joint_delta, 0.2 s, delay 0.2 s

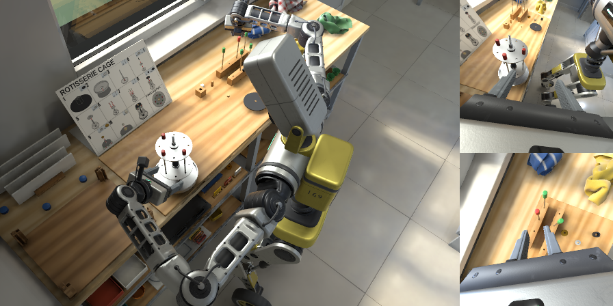R joints 122 69 -121 78 -109 84 -103, 480 -582 240, 16 -47 -87, -94 -34 1, 30. L joints 129 81 -119 108 151 -79 107, 351 237 312, -10 -81 -57, -99 13 0, 80. Torso joints 407. Base. Camera -8 722 1276, 19 -55 -81, -91 -42 7

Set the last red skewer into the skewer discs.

R454471501400513463494500 L500500500499500500499500 B500500500
